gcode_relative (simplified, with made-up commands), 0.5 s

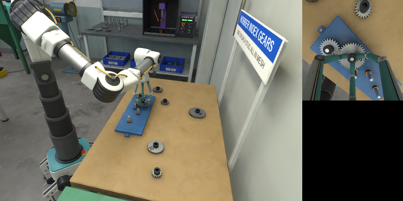R 486 -249 55, 1 -1 -100, -46 -89 0, 21, tips 0 -19 199, 14 9 199, -13 7 199. Base. Camera 22 -1080 694, 44 70 -56, 86 -52 3

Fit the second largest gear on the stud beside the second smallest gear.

G91 G1 X-0.6 Y0.2 Z-1.3 A0.0 B0.0 C0.0 S23.7
M100 (thumb) 0.0 -22.9 7.8
M100 (index) 27.6 20.2 13.8
M100 (middle) -25.5 16.9 12.1
